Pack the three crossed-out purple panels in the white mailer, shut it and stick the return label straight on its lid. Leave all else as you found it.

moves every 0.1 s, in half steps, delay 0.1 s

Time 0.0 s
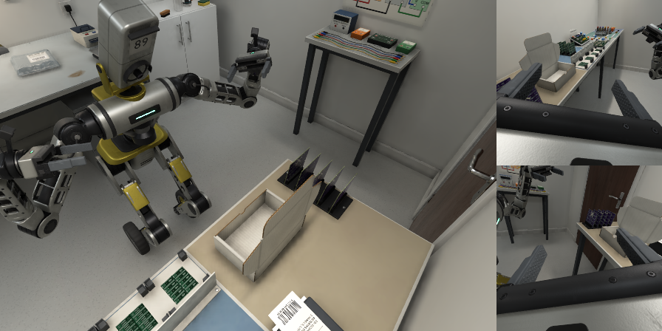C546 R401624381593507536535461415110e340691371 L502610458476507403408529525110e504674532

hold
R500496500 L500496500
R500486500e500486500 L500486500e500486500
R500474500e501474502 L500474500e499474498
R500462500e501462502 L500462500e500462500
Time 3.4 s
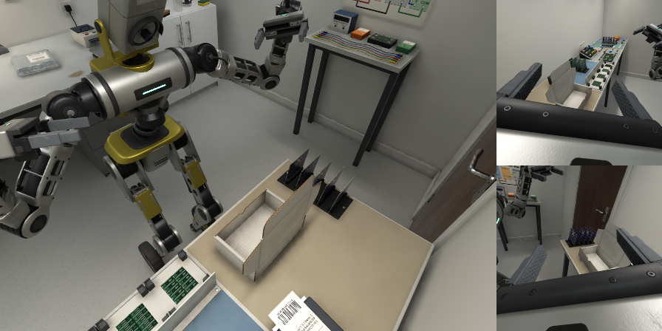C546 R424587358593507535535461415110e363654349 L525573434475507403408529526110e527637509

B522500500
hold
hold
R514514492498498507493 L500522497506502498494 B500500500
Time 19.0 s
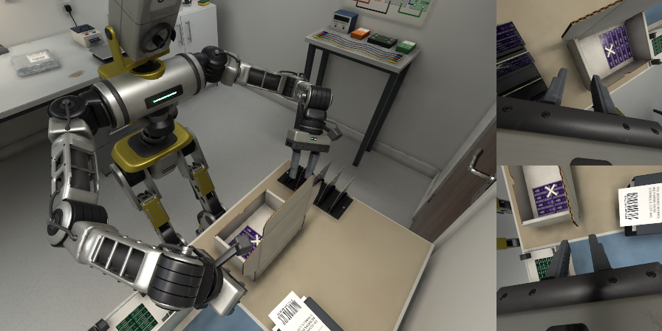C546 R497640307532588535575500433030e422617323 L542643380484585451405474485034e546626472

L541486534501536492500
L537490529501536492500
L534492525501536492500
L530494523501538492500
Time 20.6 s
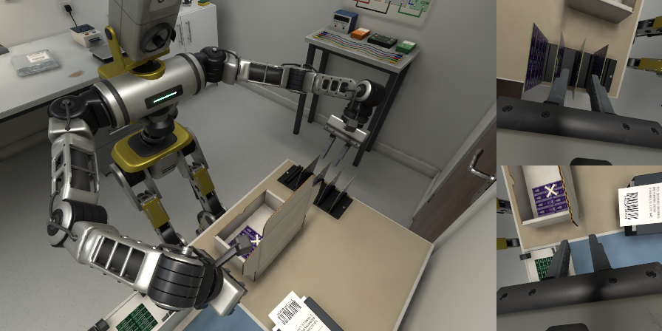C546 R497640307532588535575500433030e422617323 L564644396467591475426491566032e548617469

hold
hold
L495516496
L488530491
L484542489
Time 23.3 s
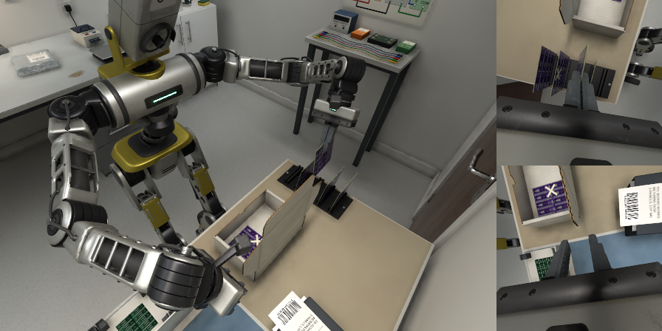C546 R497640307532588535575500433030e422617323 L557629394483590460423513562001e548615476

L491484492496470511500
L492496489499466516500
L492498489501466514500
L489498488500466513500
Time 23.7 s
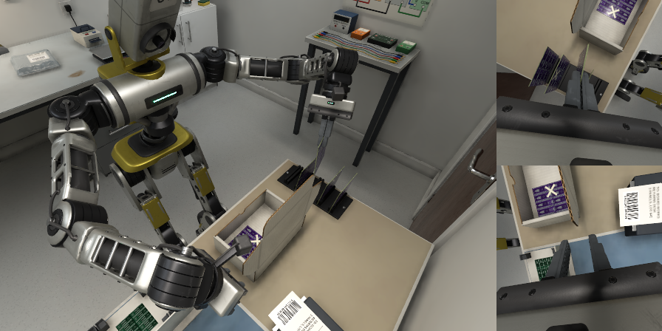C546 R497640307532588535575500433030e422617323 L555625393487588455410508542001e548614478

L489498488498466514500
L486498485498466514500
L484498482500466513500
L480500477500466513500
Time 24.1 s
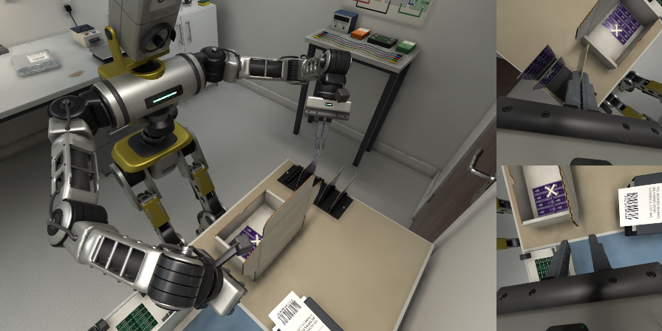C546 R497640307532588535575500433030e422617323 L552625390490587451402499518001e548614478

L477502473498468514500
L470504467498468514500
L465506461499466516500
L458510452499466516500
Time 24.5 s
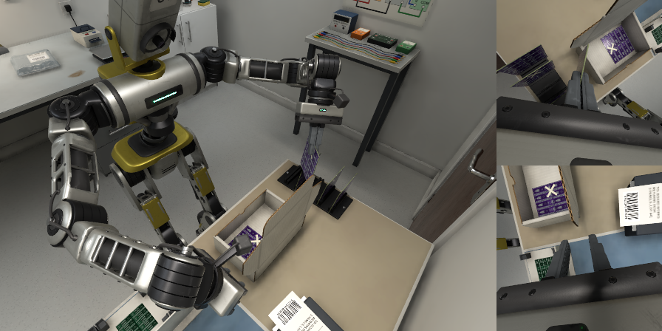C546 R497640307532588535575500433030e422617323 L546625383494585448401489493001e549615475

L450514445500466513500
L444516437500466513500
L438518432498466514500
L435520428498466514500
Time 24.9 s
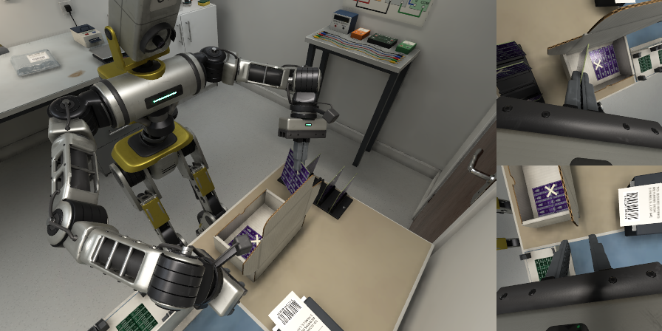C546 R497640307532588535574500433030e422617323 L535628371498585447407479469001e548616464

L434518427498466514500
L434518427498464514500
L435520428498464514500
L438520432500468513500
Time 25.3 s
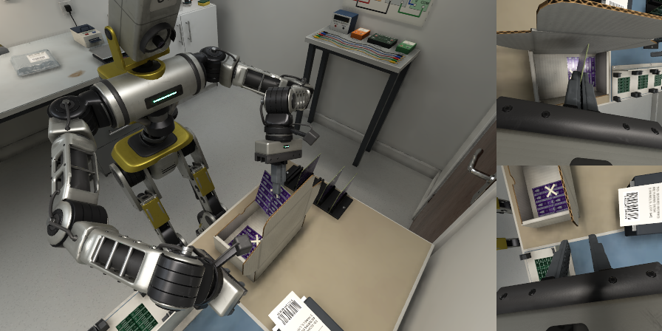C546 R497640307532588535575500433030e422617323 L521633355504584447421469446001e545618447

L443518435500470513500
L455512451498476511500
L469508469498484507500
L485504484500492503500
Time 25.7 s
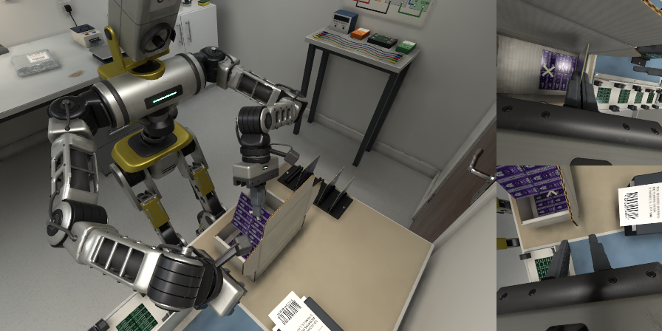C546 R497640307532588535575500433030e422617323 L510636343507585447436463432001e537619431

hold
hold
hold
L498516497
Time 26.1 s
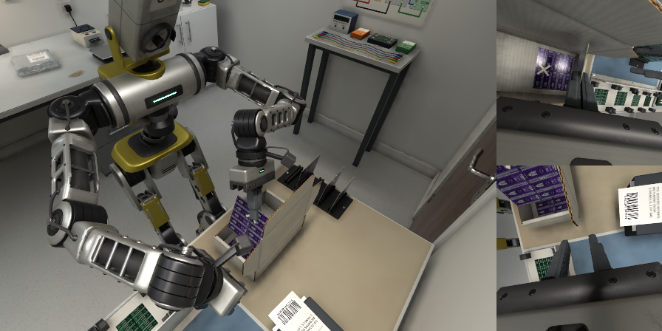C546 R497640307532588535575500433030e422617323 L509636341508585448438463431001e536618429

L495536494
L494554489
L493562488
L494560489
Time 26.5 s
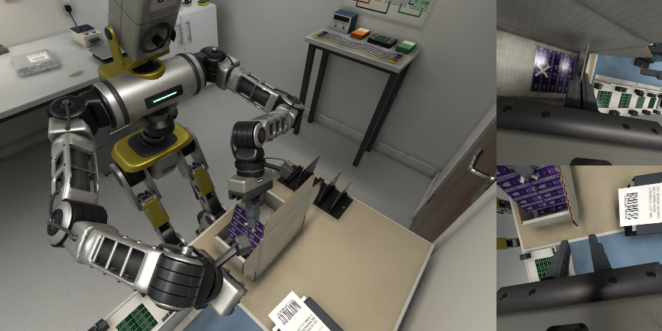C546 R497640307532588535575500433030e422617323 L508645340508585448438463431001e535622429

L496550491
L496538495
L498528497500500500540
L499516498500500500540
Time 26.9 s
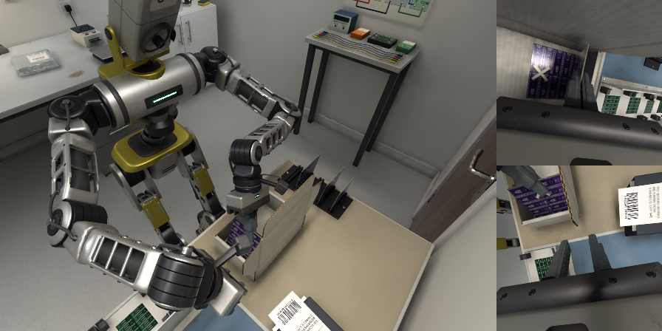C546 R497640307532588535575500433030e422617323 L507655338508585448438463431005e533627429

L500506500500500500540
L500500500500500500539
hold
hold
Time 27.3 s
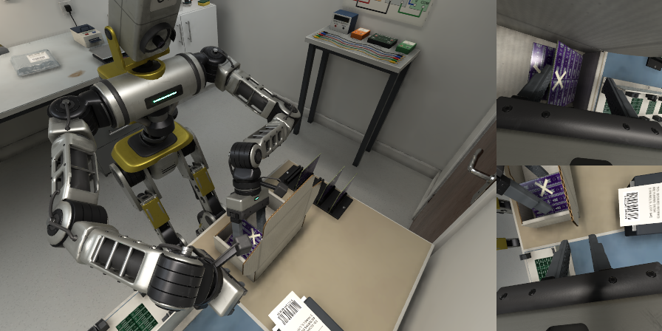C546 R497640307532588535575500433030e422617323 L507657338508585448438463431080e533629429

L501502502
L505514506
L508528511
L512536513
L515538516
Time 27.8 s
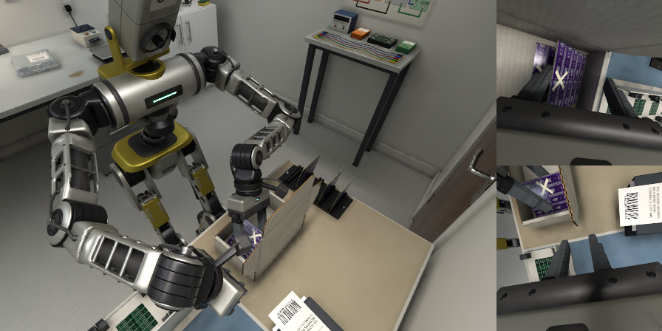C546 R497640307532588535575500433030e422617323 L508660339508585448438463431080e533630431

L514536515
L510532513
L511524512
L512516513
